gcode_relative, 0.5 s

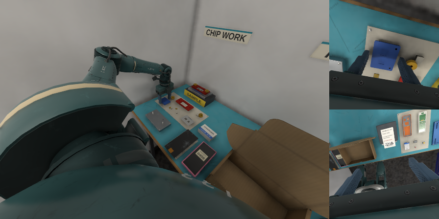R 372 -256 406, 0 0 -100, 0 -100 0, 110. L 448 532 26, 0 0 -100, 100 -1 0, 68. Base. Head 52 44. Camera 80 65 499, 45 57 -69, 79 -62 0

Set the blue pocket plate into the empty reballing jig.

T2 G91 G1 X-0.7 Y0.1 Z-0.8 A0.0 B0.0 C0.0 S63.5
